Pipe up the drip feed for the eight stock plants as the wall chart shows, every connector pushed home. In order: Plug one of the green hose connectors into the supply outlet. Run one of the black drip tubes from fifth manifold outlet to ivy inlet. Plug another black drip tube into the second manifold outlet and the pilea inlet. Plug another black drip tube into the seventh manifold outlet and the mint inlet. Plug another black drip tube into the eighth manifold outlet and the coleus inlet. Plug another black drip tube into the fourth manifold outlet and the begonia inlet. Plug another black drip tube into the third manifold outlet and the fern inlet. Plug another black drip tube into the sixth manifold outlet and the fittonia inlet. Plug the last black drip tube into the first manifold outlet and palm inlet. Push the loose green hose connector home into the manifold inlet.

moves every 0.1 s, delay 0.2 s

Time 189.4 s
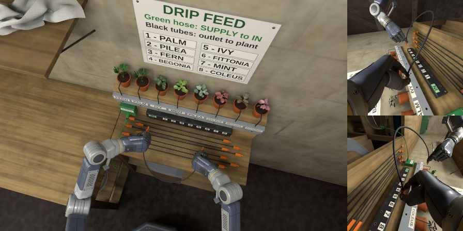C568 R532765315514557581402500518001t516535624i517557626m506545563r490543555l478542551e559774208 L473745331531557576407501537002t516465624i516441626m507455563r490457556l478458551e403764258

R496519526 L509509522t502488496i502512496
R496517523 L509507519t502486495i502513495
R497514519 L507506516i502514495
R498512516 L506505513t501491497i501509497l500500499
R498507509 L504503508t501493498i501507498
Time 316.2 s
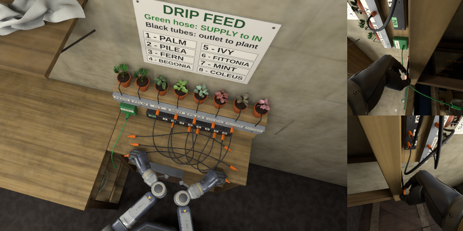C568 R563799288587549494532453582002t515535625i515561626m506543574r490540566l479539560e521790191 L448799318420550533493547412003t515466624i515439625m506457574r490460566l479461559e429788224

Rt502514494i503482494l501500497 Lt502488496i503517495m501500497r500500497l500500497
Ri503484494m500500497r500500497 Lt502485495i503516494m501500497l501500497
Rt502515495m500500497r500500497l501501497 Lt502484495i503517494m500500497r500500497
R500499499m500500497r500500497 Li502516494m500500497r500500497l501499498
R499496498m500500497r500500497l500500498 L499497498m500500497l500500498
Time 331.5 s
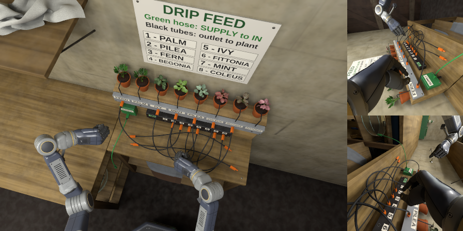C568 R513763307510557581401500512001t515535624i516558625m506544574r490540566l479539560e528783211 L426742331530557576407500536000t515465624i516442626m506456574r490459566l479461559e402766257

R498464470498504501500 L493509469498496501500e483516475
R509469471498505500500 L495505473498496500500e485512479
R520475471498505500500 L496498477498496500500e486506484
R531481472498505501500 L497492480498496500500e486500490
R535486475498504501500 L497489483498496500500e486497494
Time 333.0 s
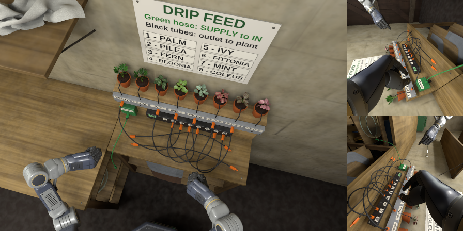C568 R526740284519560578403500524002t515535624i516559625m506544574r490540566l479539559e533778218 L421742311520561576403501525001t515465625i516442626m506456574r490459566l479461560e390772243

R498477505508500499500e525491502
R496476504508499499500e530489500
R495478502508498498500e534487498
R495482501506498498500e537485494
R495488500504498499500e539484490
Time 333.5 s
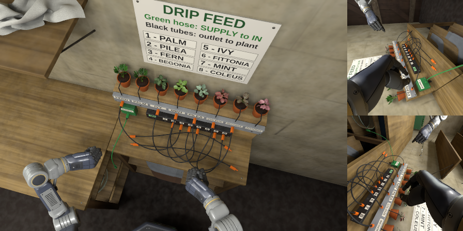C568 R524728288520549585403499524002t515535624i516559625m506544574r490540566l479539559e545773220 L421742311520561576403501525001t515465625i516442626m506456574r490459566l479461560e390772243

R496495499502498499500e539483486
R497502498500498499500e538482482
R498509497498498500500e536481478
R500515496495499501500e534481475
R503520495494500501500e530481474
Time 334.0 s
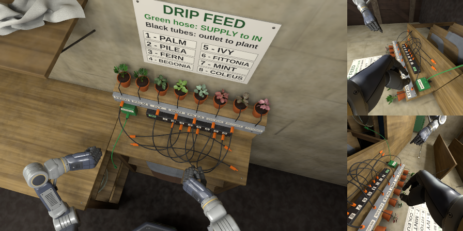C568 R522725288519545587402501521002t515535624i516559625m506544574r490540566l479539559e567764214 L421742311520561576403501525001t515465625i516442626m506456574r490459566l479461560e390773243

R506522494493501502500e525483474
R507522493492502502500e520486477
R507520493493502502500e516486479
R506517494494502502500e514489481
R505513495495501502500e508492488
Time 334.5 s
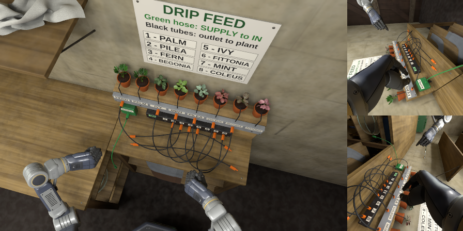C568 R524737285519556580403501522002t515535624i516559625m506544574r490540566l479539559e582754200 L421742311520561576403501525001t515465625i516442626m506456574r490459566l479461560e390772243

R503507496e504496493
R502502498499500501500e502498497
hold
hold
hold
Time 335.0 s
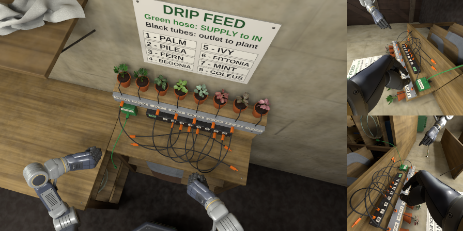C568 R526742284519561577403500524002t515535624i516559625m506544574r490540566l479539559e587751194 L421742311520561576403501525001t515465625i516442626m506456574r490459566l479461560e390773243

Re495507503
Re485521509
R499499499e477529513
Re474529515
Re473527515
Re472524515
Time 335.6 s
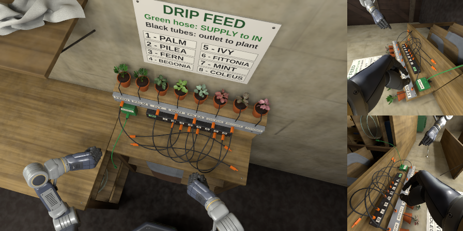C568 R526742284518561577403500524002t515535624i516559625m506544574r490540566l479539559e581758197 L421742311520561576403501525001t515465625i516442626m506456574r490459566l479461560e390772243

Re472521514
Re472518513
R500500499
Re494504503
hold
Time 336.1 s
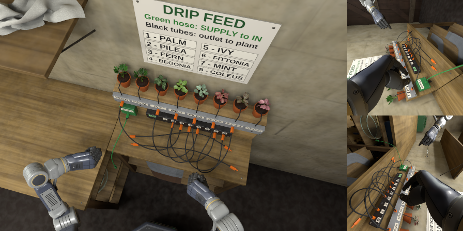C568 R526742284518561577403500524002t515535624i516559625m506544574r490540566l479539559e566771204 L421742311520561576403501525001t515465625i516442626m506456574r490459566l479461560e390772243

hold
hold
R517500502 L515513495
R533502505500501500500 L530526492
R537509501 L534528492
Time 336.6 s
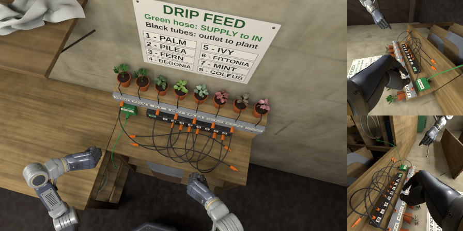C568 R527742284518561577403500523002t515535624i516559625m506544574r490540566l479539559e564772205 L421743311520561576403501525001t515465625i516442626m506456574r490459566l479461560e390772243

R534516495 L530525492
R530524488 L525521493
R527531483 L521519494
R525534482 L520519494
R524535485500501499500 L522520494
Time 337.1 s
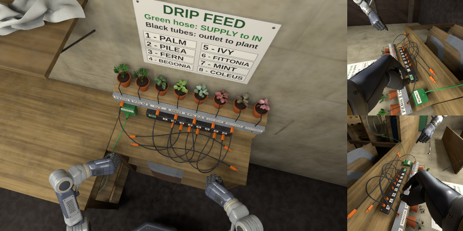C568 R547753281519561577403500524002t515535624i516559625m506544574r490540566l479539559e560779192 L439758307520561576403501525001t515465625i516442626m506456574r490459566l479461560e402784231

R522535493 L526522493
R519533502 L529526493
R515531512 L528528499
R512530519 L524529506
R510528525 L518529515
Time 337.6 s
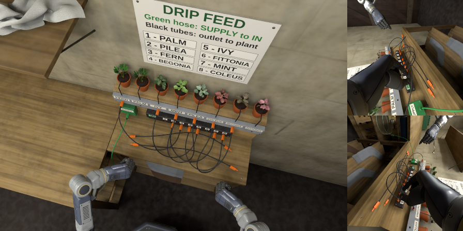C568 R558770279520561577403500525002t515535624i516559625m506544574r490540566l479539559e551785184 L452770305520562576403501525001t515465625i516442626m506456574r490459566l479461560e408788222

R509527528 L513528523
R508525529 L510526527
R507523528 L507524528
R507520526 L506520526
R506517523 L506517524
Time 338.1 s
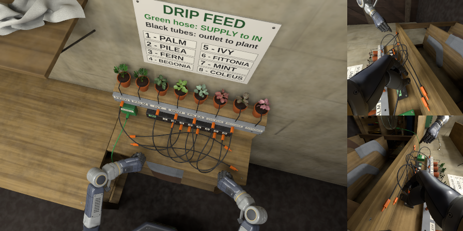C568 R563786294520562576403500525002t515535624i516559625m506544574r490540566l479539559e552785187 L461786316520562576403501525001t515465625i516442626m506456574r490459566l479461560e411789221

R505513519 L505514520
R504511515 L503511515
R503510512e507495507 L502510511
R502508508 L502508509
R501504504 L501504504
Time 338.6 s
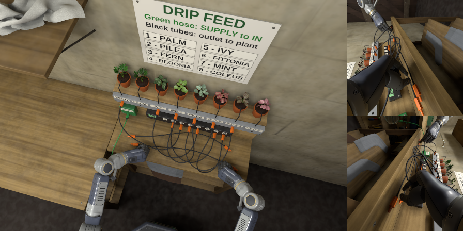C568 R566796306520561576403500525002t515535624i516559625m506544574r490540566l479539559e556781194 L464796329520562576403501525001t515465625i516442626m506456574r490459566l479461560e410786229

hold
Rt500502500i500498500 L499501499
Rt501507498i501494498m500500498r500500498l500500498
Rt502511497i502490497m500500497r500500497
Rt501508498i501492498m500500497r500500497l501500497
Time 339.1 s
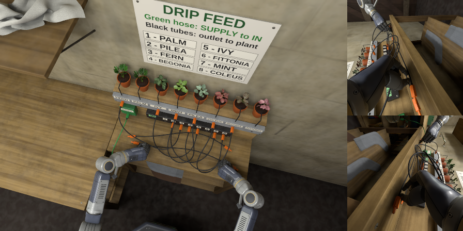C568 R567797307520561576403500525001t515535624i516558625m506544574r490540566l479539559e557781195 L464797330520561576403501525001t514465625i516442626m506456574r490459566l479461560e410786230

Rt500504499i500496499m500500497r500500497
R499500499t500501500i500499500m500500497r500500497l501501498 Li499499499
Rt500499500i500501500m500500497r500500497l500500498 L500500500t502501499
R499500500t500499501m500500497r500501498l500501498
Rt501498501i500502501 Lt502501500
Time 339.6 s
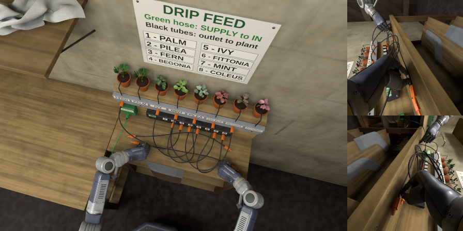C568 R566797307520561576403500525000t515541623i517553624m506544569r490540561l479540555e557781195 L464797330520561576403501525001t514465624i516442625m506456574r490459566l479461560e410786230

Rt500498501m500500501r500501501l500500501 Li500500501
R499500497i499503501m500500502r500500502 L499500497t502500500i500501500
R497501493m500500503r500500503l500499502 L498500494t502491497i502509497m500500498r500500498l500500498
R496501488m500500503l500500502 L497500490t501500501i500499500m500500501r500501500l500501500
R495501484r500500502 L497500488i499497501m500500501
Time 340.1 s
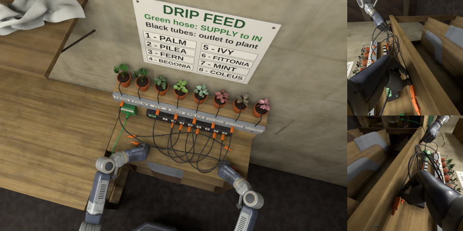C568 R566797307520561577403500525000t515539624i516554624m506544569r490541561l479540555e557781195 L464797329520561576403501525001t514465624i516442625m506456574r490459566l479461560e410786229

R495501481l500500502 L497500487r500500501l500500501
R494501479m500500501 L496500486t502503501
R495501481r500500501 L496500486
R496501484 L496500488t503501500
R498499489m500500501 L497498492
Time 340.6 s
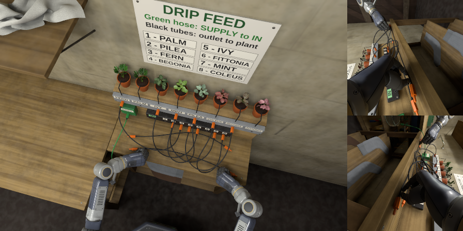C568 R564797298520561577403500525000t514539624i516555625m506544572r490541564l478539558e552785188 L462797323520561576403501525002t513466625i516441625m506456574r490460566l478461560e411788223

R500495495 L497494498t504500500
R502492500500499500500 L495492503500501500500
R505492502501498500500 L491492506501503500500
R506493503501498500500t500496501i499503501m500500502r500500502l500500501 L488494507501504500500t499500500
R506494503501497500500 L486494508501505499500t498499500
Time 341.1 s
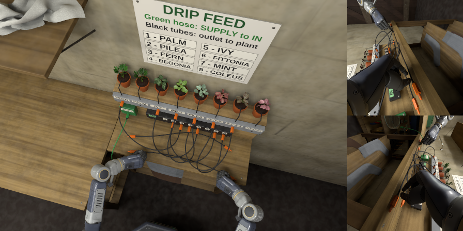C568 R564795295519561577403500524000t515539624i516556625m506544573r490541564l478539558e550786186 L460795321521561576404501526002t517466625i516441625m506456574r490460566l478461560e411789221

R508495506501496500500m500500501 L484495511501506499500
R511495512502496500500i500501500l501500501 L483496513501506500500
R514497521502496499500 L482497516502507500500e486489521
R517499529502495499500 L480498519502508499500
R519499534502494500500 L480500521502509499500
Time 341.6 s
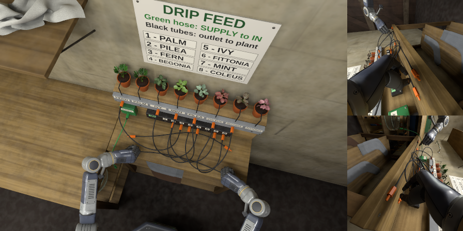C568 R569793301514559580401500517002t515535625i516559626m506544574r490541566l479539560e558781193 L451792328531559575407500538001t515465625i516441625m506456574r490460566l478461560e406785231

R518499536502494500500 L482500522502509499500
R512499534502495499500 L488500520502508499500
R505500530502496499500 L497500517501507499500
R497502525501497500500 L508502514501505500500
R490504522501498500500 L517503511500504500500
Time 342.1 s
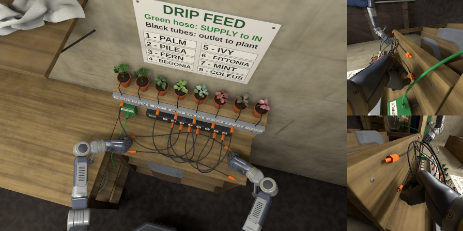C568 R576793321505556582400500506002t515535625i516559626m506544574r490541566l479539560e567766212 L444793339544556570415501552001t515465625i516441625m506456574r490460566l478461560e400775245

R487505518 L521505508500503500500
R488505515500499500500 L519505507
R490506511500499500500 L515506505500501500500
R491506508 L511506503
R493506501 L507506499
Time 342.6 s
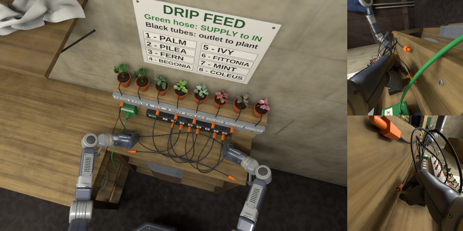C568 R571795330503556583400500503002t515535625i516559626m506544574r490541566l479539560e564761220 L453795344547556568417501556001t515465625i516441625m506456574r490460566l478461560e404772251

R496502491 L502503494
R498501482e504513482 L499500490
R499500474r499500500 L499500488
R499500469 L499500488
R500500467 L500500489
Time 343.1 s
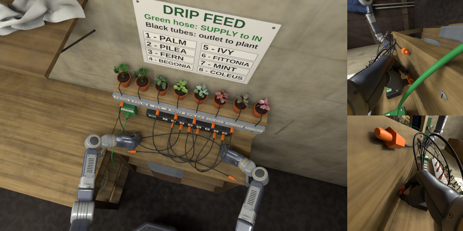C568 R569797327503556583400500503002t515535625i516559626m506544574r490541566l479539560e564764218 L455797343547556568417501557001t515465625i516441625m506456574r490460566l478461560e405773250

R500500467 L500500489
R500500469 L500500489
R500500472 L499500488
R500500477 L499499488
R500500485 L499500491
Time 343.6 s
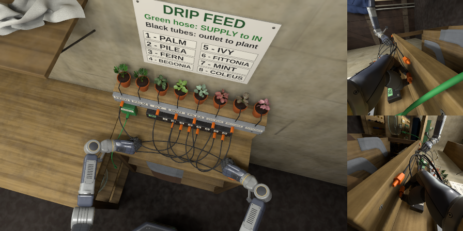C568 R569797310503556583400500504002t515535625i516559626m506544574r490540566l479539560e562775202 L455797337547556568417501557001t515465625i516441625m506456574r490460566l478461560e405777245

R500500493i500499499
hold
hold
hold
R500496499 L499495498
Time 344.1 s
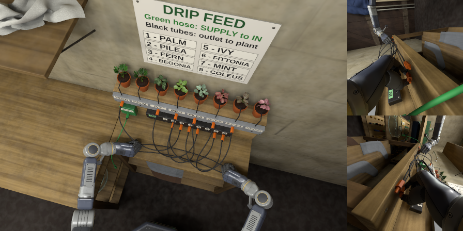C568 R569798304503556583400500503002t515535625i516559625m506544574r490540566l479539560e561778197 L455798334547556568418501557002t515465625i516441625m506456574r490460566l478461560e405779242

R501492499 L497492496
R501491499500502500500 L496492491500499500500
R500493498500503500500i500501501 L496493486500498500500
R499495497500503500500 L495494480500497500500
R498495497501504500500 L494495477500497500500
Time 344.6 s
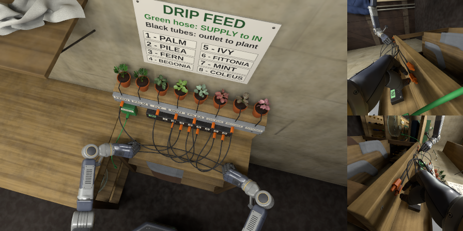C568 R569795304504556583400500505001t515535625i516558625m506544574r490540566l479539560e561778197 L454795331547556569417501556002t515465625i516441625m506456574r490460566l478461560e404780241

R498495497500504500500 L494496476500498500500
R498496497500504500500 L494497476500498500500
R498496497500504500500 L494496476500497500500
R498496497500504500500 L494496477500497500500
R499497497500506500500 L494497480500495499500
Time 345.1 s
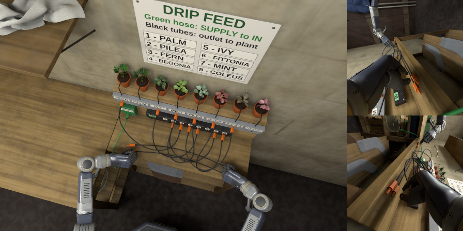C568 R569793303510556582401500512002t515535625i516559626m506544574r490540566l479539560e559780194 L451793319543556571414501551002t515465625i516441625m506456574r490460566l478461560e406786229

R499497497500507500500 L496498483500492499500
R499498496500509501500 L497498487499488500500
R500499496500511501500e490507490 L498499492499485500500
R500500496500512500500e489507489 L498500494500483499500
R500500496500513500500 L499500495500482499500
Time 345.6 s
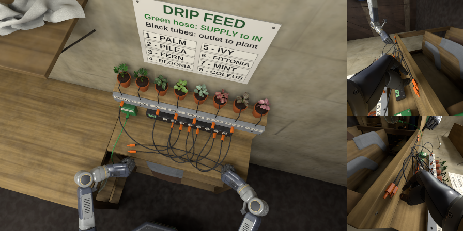C568 R569792301523557579404499528002t515535625i516559626m506544574r490540566l479539560e554783190 L448792310529556577406502534002t515465625i516441625m506456574r490460566l478461560e413791213

R500499496500513501500 L499500496499481500500
R500499496500513501500 L499499496500481500500
R500500496500513500500 L499499496500482499500
R500500496500512500500 L499500496499482499500
R499499496500512500500 L499501496500482499500
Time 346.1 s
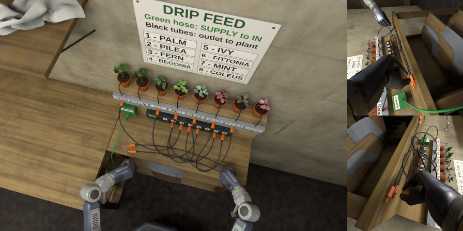C568 R570792299539557572413498549002t515535625i516559626m506544574r490540566l479539560e547787186 L446792308503557582400503502002t515465625i516441625m506456574r490460566l478461560e419792201

R500499496501513500500 L499500496500482500500
R500500496501513501500 L499500496499481500500
R500500496500513501500 L499500497500481499500
R500500496499513500500 L499500497500482499500
R500499497500513500500t500497500i499503500 L499500498500482500500
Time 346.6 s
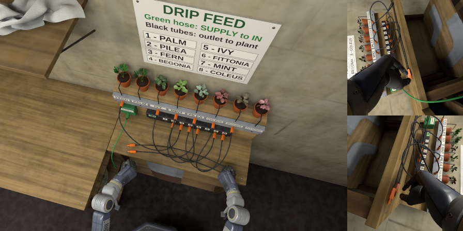C568 R571792297555558561427497568002t515535625i516559626m506544574r490540566l479539560e540789183 L445792307475558577406503467002t515465625i516441625m506456574r490460566l478461560e423791191

R500500496500514500500t500493500i499506500 L499500500499482500500
R500500495500515501500 L500500502499482499500
R500500494500517501500 L501499504500483499500
R501499493500518500500 L503499506500483499500
R501499493500519500500 L503499507500483500500
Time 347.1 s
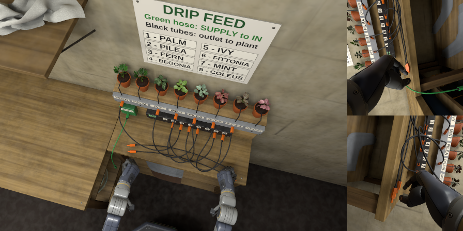C568 R572793294570559541451497587011t515528625i515565626m506544574r490540566l479539560e533791182 L444793307450560563424504435002t515465625i516441625m506456574r490460566l478461560e420791194

R501500493500519501500 L502500507500483500500e485499543
R502500493500519501500 L502500507500483499500
R502500493500519501500 L501499508499483499500
R502499493500519501500 L503499507499484499500
R502499494500518501500 L503499508500484499500t500504500i500496500
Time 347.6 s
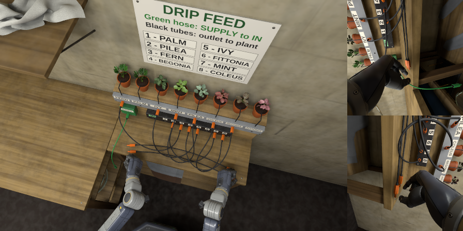C568 R573793289579560514485496599012t515528625i515565626m506544574r490540566l479539560e533790186 L445793310433560543448504414002t515465625i516441625m506456574r490460566l478461560e413790217

R501500495500518501500 L504499510500485499500t500507500i499494500
R501500497499517500500 L504500513499488499500
R501500500499516500500 L505501517499491499500
R501500502500514501500 L505501518500493500500
R500500501500508501500 L503501512500496500500i500499500
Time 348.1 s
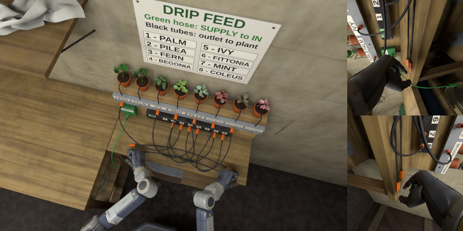C568 R574793287578561487518497598012t515528625i515565626m506544574r490540566l479539560e536788195 L447793317425561525472504404011t515472625i515436625m506456575r490460566l478461560e417784236

R500500500500503500500
R500499499 L500499499
hold
R498500500500500500500t500501500i500499500 L501500499500499500500t500499500i500501500
R493502503499505500500 L506502501499495500500
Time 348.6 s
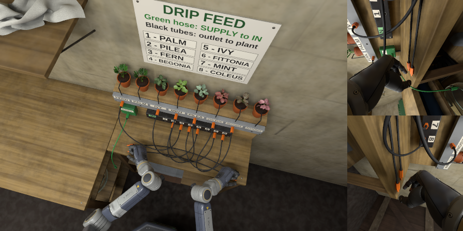C568 R575793287577561481526497596012t515528625i515565626m506544574r490540566l479539560e536787199 L448793320424561522475504403011t515472625i515435625m506456575r490460566l478461560e419782240

R489503506498510501500 L511503503498491500500
R489504507498510501500 L511504503498491500500
R491504505498508501500 L509505502498493500500i500499500
R493505502499506500500 L506506500499495500500
R496505500 L503506499500497500500
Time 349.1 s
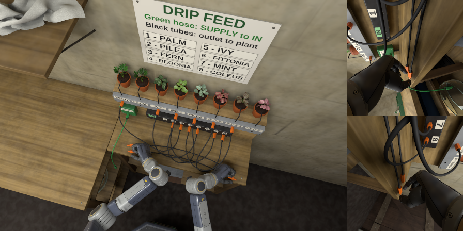C568 R570795289573561470538500593010t515529625i515564626m506544574r490540566l479539560e537784206 L452795321422562511487501401010t515471625i515436625m506456574r490460566l478461560e424778245

R497504497501501499500 L500503497501498501500
R498501495502500498500 L498501494503499501500
R498500494505500496500 L498501491506500501500
R498500494508500494500i500500499 L498500491510500501500
R498501494511500493500 L498501493514499501500
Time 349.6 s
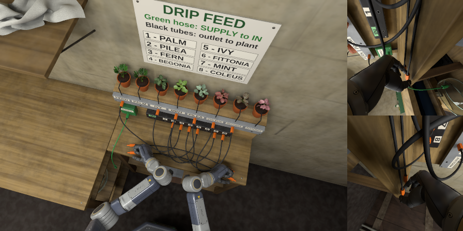C568 R568797289573560468542497591010t515529625i515564626m506544574r490540566l479539560e536784207 L453797319421561509492504400010t515471625i515435625m506456575r490460566l478461560e427778246

R499501495513500492500 L499501494516499501500
R499502496514501491500 L499501494516500500500
R498502497515501491500 L499502495517500500500
R498502497515500491500 L499502497517499500500
R499502498513500492500 L500502498515499500500
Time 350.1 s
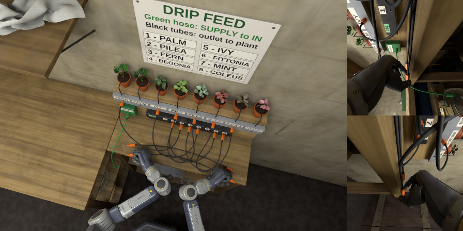C568 R568798287581555481540470586010t515529625i515564625m506544574r490540566l479539560e534787199 L452798317420555524492531405010t515471625i515435625m506456575r490460566l478461560e424782240

R499501499508500495500 L501501498509500501500
hold
L499499499501500500500
R500499499t500505500i500498501 Lt500495500i500504500
Rt500506500i500497501 Lt500494500i500505500
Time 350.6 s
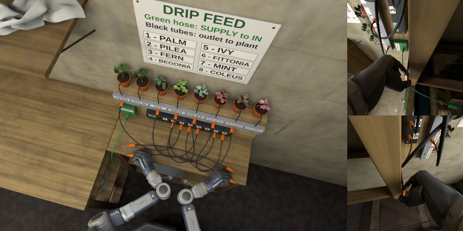C568 R568798287586550490537453580010t515529625i515564625m506544574r490540566l479539560e532789194 L452798316420549533493547412010t515471625i515435625m506456575r490460566l478461560e423784237

Rt500506499i500496500 Lt500494500i500505500
Rt500506500i501493500 Lt500495500i500501500
Rt500505500i500498500 Lt500495500
Rt501502499i501496499 Lt500496499i501505499
Rt501507497i501491496m500500498r500500498l500500498 Lt501492497i502512497m500500497r500500498l501500498
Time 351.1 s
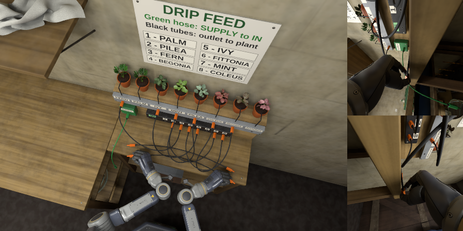C568 R568798287586550490537453580002t515536625i515561627m506544574r490540566l479539560e532789194 L452798316420549533493547412002t515464625i515438626m506456574r490460566l478461560e423784237

Rt502512495i503485494m500500497r500500497 Lt501487495i503518494r500500497
Rt502515494i503484494m500500497l501500497 Lt502485494m500500497l501500497
Rm500500497r500500497 Lt502484494i503517494m500500497r500500497
Rm500500497r500500497l501501497 Lm500500497r500500497l501500497
R499496498m500500497 L499497498m500500497r500500497
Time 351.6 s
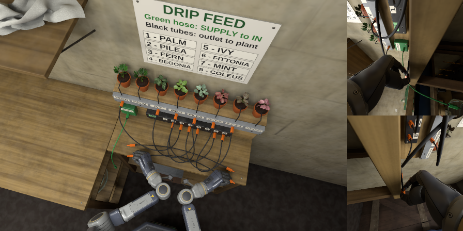C568 R568798287586550490537453580000t515536624i516559625m507544571r490540564l479539557e532789194 L452798316420549533493548412000t515463624i516441626m506456571r490460563l479461557e423784237

R499493496m500500497r500500497l500500498 L499493496m500500497r500500497l500500498e497499502
R498491493m500500497l500500498 L498490493m500500497r500500497l500500498
R498490491m500500497r500501497l500500498 L497489492
R497488489 L497489489m500500497r499499498l500499498
R497488488m500500497r500501498l500501498 L497489488
